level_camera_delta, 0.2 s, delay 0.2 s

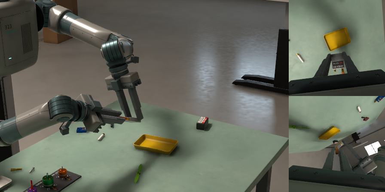R -95 690 1543, 65 41 64, -43 -50 75, 19. L -44 721 1617, 28 95 -11, 76 -29 -59, 45. Camera 857, 0 37 93, 100 1 0

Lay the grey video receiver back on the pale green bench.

R501499500580549576500 L500500500500500500490
